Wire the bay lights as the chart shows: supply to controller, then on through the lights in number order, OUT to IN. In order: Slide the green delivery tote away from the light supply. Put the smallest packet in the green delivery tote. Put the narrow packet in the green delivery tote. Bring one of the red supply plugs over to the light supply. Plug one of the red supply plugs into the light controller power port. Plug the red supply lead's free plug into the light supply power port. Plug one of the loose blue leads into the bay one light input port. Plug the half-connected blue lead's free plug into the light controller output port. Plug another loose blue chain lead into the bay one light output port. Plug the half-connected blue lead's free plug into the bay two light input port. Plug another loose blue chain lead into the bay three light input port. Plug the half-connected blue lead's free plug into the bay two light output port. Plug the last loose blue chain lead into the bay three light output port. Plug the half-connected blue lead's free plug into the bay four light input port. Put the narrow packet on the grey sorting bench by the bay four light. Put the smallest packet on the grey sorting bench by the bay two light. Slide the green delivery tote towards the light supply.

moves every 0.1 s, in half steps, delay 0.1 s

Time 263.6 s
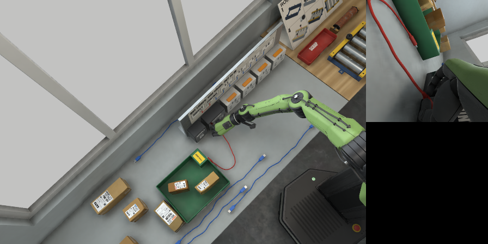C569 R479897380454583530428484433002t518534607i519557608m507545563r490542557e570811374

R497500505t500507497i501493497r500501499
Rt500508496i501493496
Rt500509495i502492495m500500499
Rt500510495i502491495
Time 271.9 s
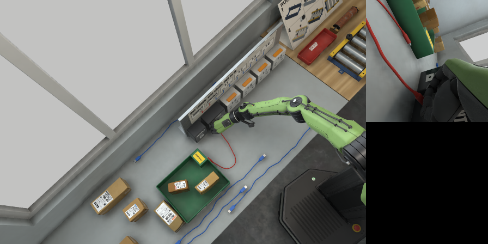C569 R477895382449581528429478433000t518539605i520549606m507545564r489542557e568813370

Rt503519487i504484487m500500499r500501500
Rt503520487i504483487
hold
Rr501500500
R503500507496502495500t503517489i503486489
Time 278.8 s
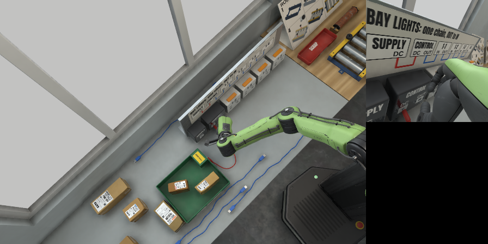C569 R484873377479594526522479595012t518528607i518566607m507544575r490540566e558817359

R498554499e501548498
R500558500e501550498
R501554498e501550498
R499548497e500548500
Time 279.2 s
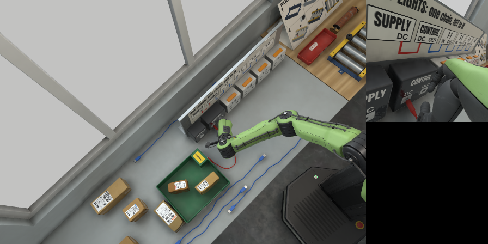C569 R484885377479594525522479595012t518528607i518566607m507544575r490540566e558828359

R499544497e500546500
R498538499e499544502
R500524500e498532503
hold
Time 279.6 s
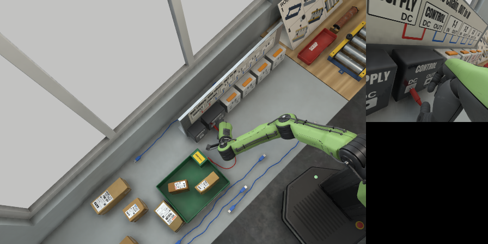C569 R484893377479594526522479595012t518528607i518566607m507544575r490540566e558837359

hold
hold
hold
R500502500
R500502500499504502500
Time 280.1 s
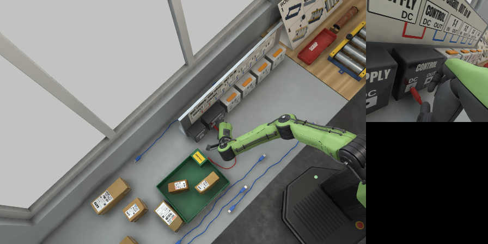C569 R484892377479594526522479595012t518528607i518566607m507544575r490540566e558836359

R499502502499510506500
R495504504497518510500
R494506506497526512500
R493508508496532514500
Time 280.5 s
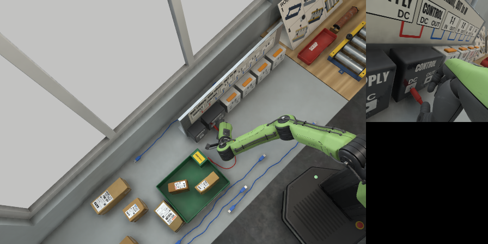C569 R483893377477594527532481593012t518528607i518566607m507544575r490540566e556837357

R493508508495534516500
R493508508495534516500
R493508508497534517500
R493510508497534517500
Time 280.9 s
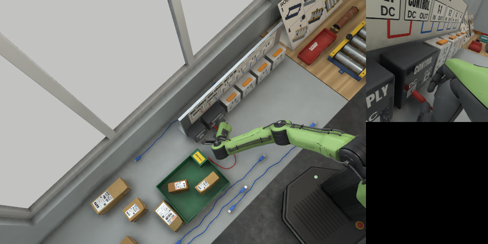C569 R481895379474592530555489583012t518528607i518566607m507544575r490540566e550836351

R494510506496532514500
R495508504497528512500
R495508504497524512500
R497510505498516511500
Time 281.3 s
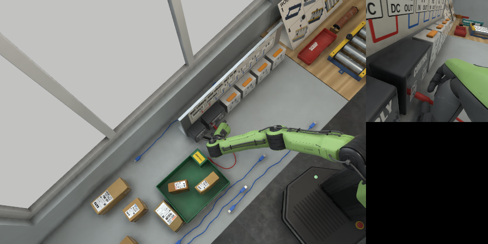C569 R480897381471589534572497569012t518528607i518566607m507544575r490540566e545834345

R498516503497506505500
R499516502
hold
hold
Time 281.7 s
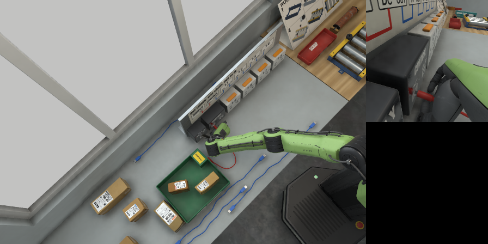C569 R479900381469589534575501566012t518528607i518566607m507544574r490540566e544834344

R500500500
Rm499499500
Rt500505500i500496501
hold
Ri500495500
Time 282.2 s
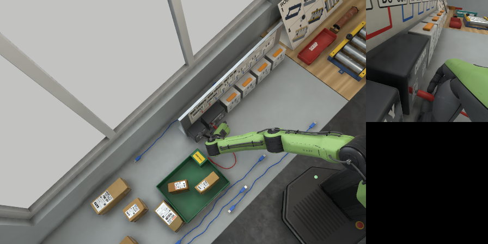C569 R479900381469589534575501566006t518532607i518563608m506543574r490540566e544834344

Rt500502500i501494500
Ri501494500
Rt500502500i501494500
Rt500499499i500498499
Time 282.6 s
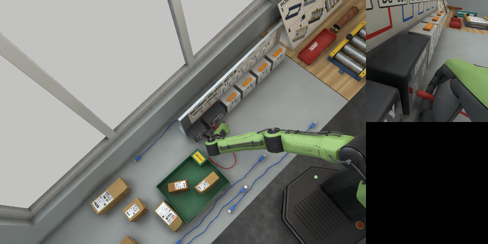C569 R479899381469589534575501566001t518534607i519557609m506543574r490540566e544834344

Rt500502498i500496497m501501499r500500499
Rt501506496i501493495m501500497r500500497
Rt501508496i502491495m500500497
Rt501508496i502491495m500500497r500500497
Rt501508497m500500497r500500497
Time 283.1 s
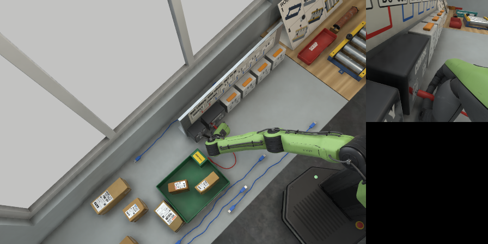C569 R479900381469589534575501566000t518535605i519556608m506543571r490540563e544834344

Rm500500497
Rm500500497r500501497
hold
Ri501491495m500500497r500501497
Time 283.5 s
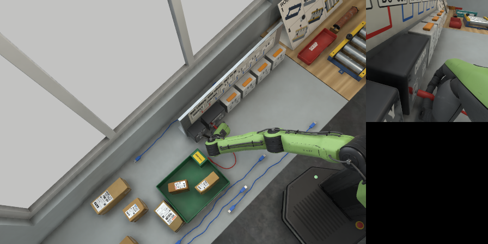C569 R479900381469589534575501566000t518535605i519556608m506543567r490541559e544834344

hold
R500500500500498500500
R500498500501496498500m500501498r500501499
R502498501501494498500
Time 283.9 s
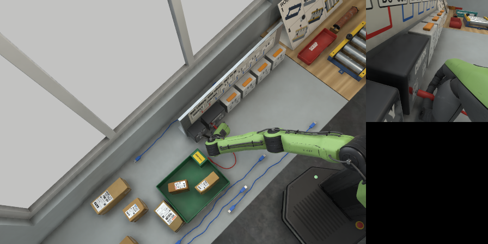C569 R479900381469589534575501566000t518535605i519556607m506543565r490542557e544834344

hold
hold
hold
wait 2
R499500502
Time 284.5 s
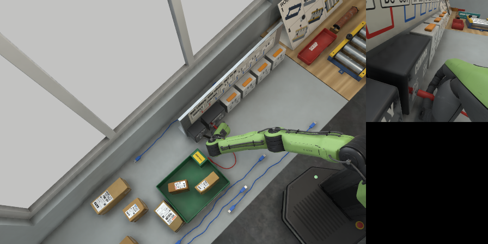C569 R479900381469589533573500568000t518535606i519556607m506544563r490542556e545834345

hold
hold
R499498502500498496500
R501498503498498492500t501513493i503486492
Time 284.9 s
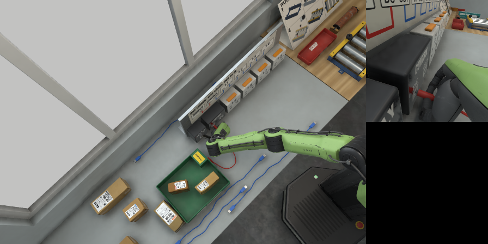C569 R480900382470589533573499568000t518535605i519556607m506544563r490542556e545834345

R501496503496498488500t502519489i504481488
R500496500494498490500i504481487
R498498499497498493500t503520489i504481487m500501500r500501499
R497500501
